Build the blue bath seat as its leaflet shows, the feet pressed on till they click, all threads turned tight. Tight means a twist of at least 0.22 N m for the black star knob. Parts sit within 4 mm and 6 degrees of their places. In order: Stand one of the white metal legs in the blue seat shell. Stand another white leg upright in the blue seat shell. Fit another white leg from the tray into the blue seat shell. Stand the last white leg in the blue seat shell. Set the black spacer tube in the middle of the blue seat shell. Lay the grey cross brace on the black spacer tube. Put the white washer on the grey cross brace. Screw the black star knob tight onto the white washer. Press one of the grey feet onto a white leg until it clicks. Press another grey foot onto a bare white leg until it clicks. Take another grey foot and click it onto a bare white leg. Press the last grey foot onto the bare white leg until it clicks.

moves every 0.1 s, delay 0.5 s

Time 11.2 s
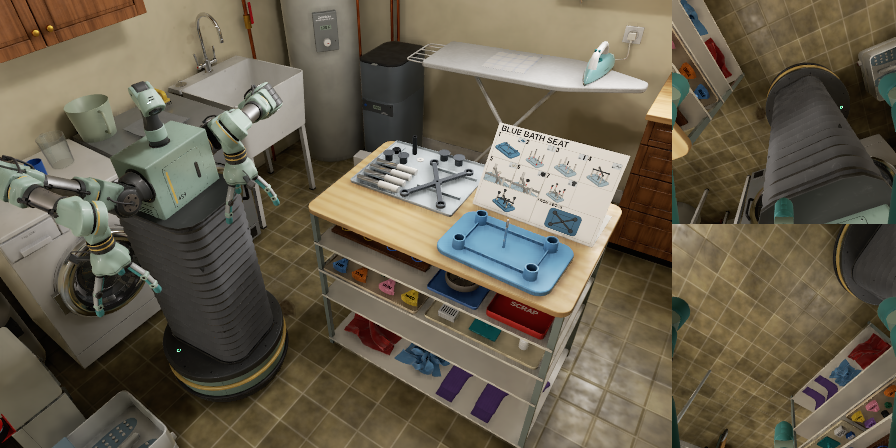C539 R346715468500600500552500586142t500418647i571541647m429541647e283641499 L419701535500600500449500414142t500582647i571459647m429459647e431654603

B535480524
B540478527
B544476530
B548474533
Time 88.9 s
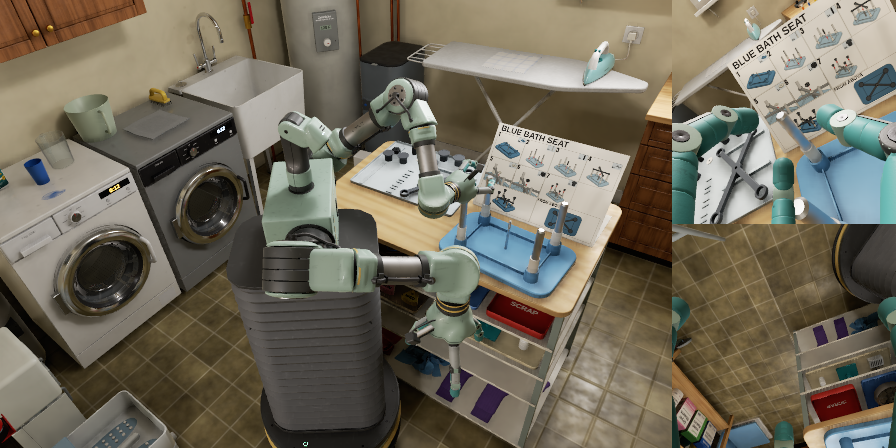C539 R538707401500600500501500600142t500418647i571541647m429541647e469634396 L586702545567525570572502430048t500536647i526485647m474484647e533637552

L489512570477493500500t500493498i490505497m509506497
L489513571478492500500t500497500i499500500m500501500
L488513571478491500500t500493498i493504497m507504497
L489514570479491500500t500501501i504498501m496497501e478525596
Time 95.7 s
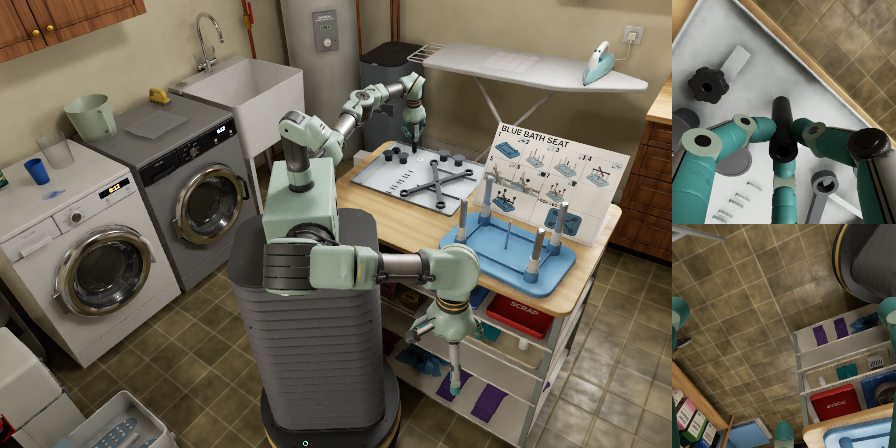C539 R539707402500600500501500600142t500418647i571541647m429541647e469634396 L560751703504600506583493556013t500514646i513492646m487493646e504689654

L516466439
L517465438
L517464439
L517463439
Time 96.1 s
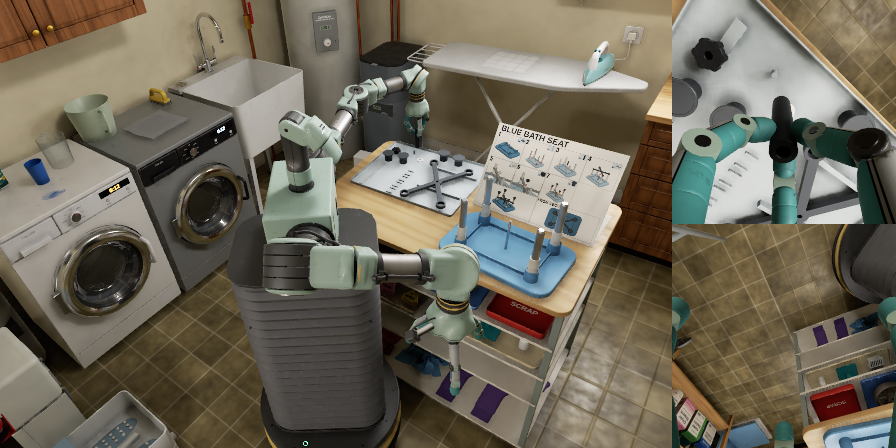C539 R539707402500600500501500600142t500418647i571541647m429541647e469634396 L563743694504600506583493556013t500514646i513492646m487493646e500685655

L516463440
L516464439
L516464440i482512489m518509489
L516465439
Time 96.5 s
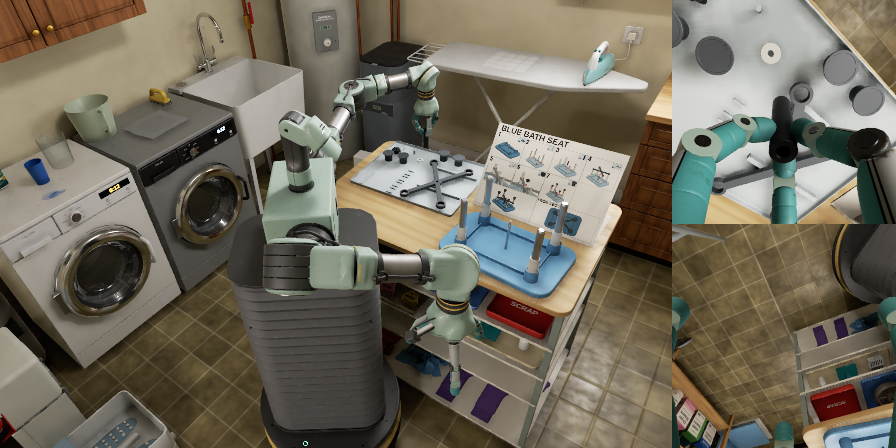C539 R539707402500600500501500600142t500418647i571541647m429541647e470634396 L570731673504600506583493556013t500514646i513492646m487493646e499679654

L517466439
L517467438
L517468438
L517470437
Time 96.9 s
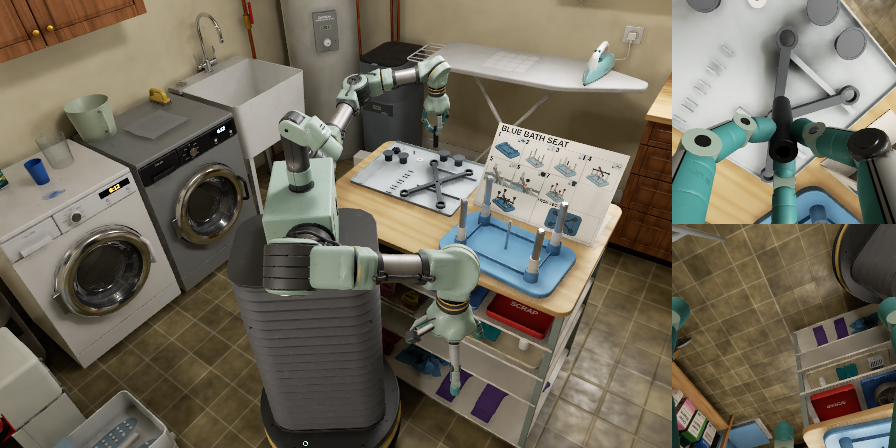C539 R539707402500600500501500600142t500418647i571541647m429541647e469634396 L575721656504600506583493556013t500514646i513492646m488493646e502674652

L517472437
L518474436
L518476435i480511488
L518479434
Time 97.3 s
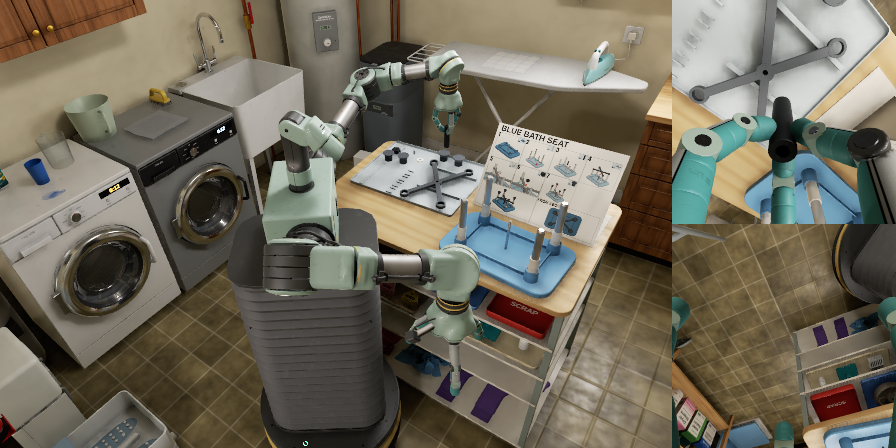C539 R539707402500600500501500600142t500418647i571541647m429541647e469634396 L582709634504600506583493556013t500514646i514493646m488493646e512665643

L518483433
L518488433
L519493432
L519499433
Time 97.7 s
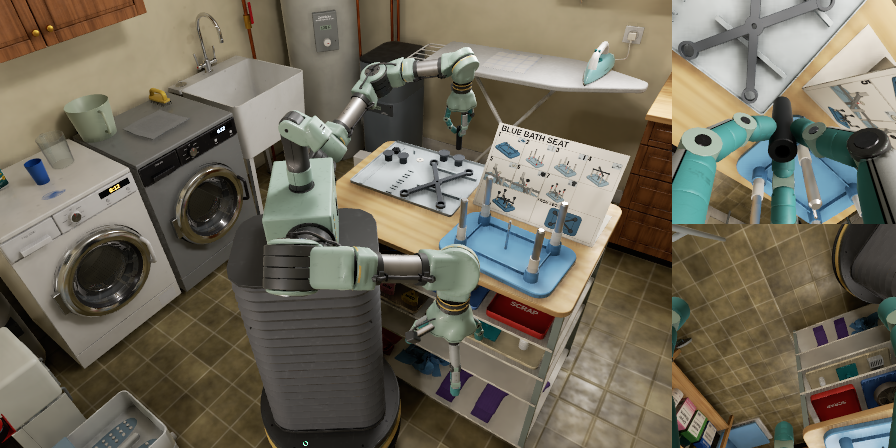C539 R539707402500600500501500600142t500418647i571541647m429541647e469634396 L589701614504600506583493556013t500514646i514493646m488492646e521658633

L519504433
L518511434
L518517435
L517523437
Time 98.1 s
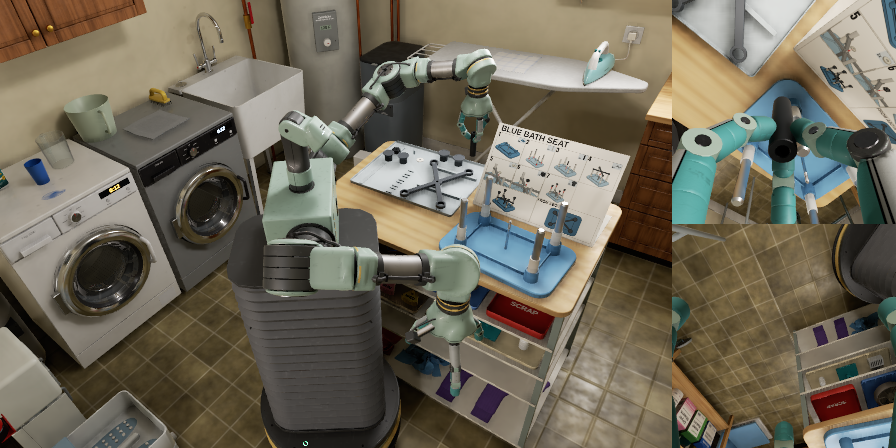C539 R539707402500600500501500600142t500418647i571541647m429541647e469634396 L595697595504600506583493556013t500514646i514493646m488492646e529655623

L516530440
L515535444
L514538449
L513536455
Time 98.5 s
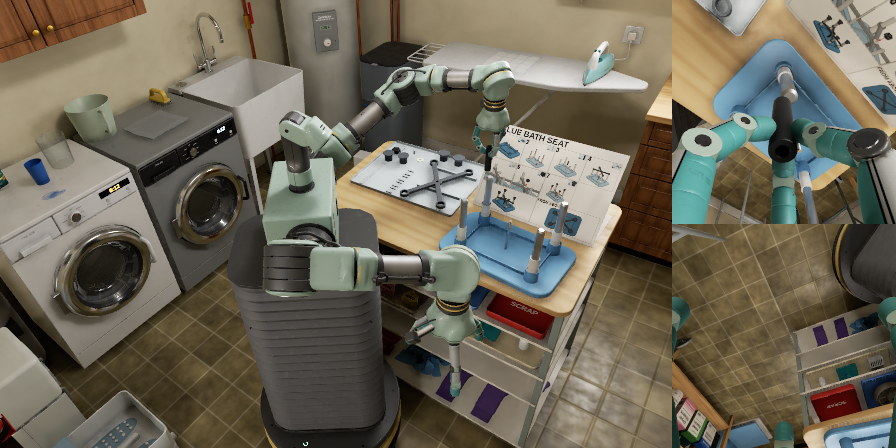C539 R539707402500600500501500600142t500418647i571541647m429541647e469634396 L602699574504600506583493556013t500514646i514493646m488492646e539654607

L509529465
L506521475
L503513486
L501507492
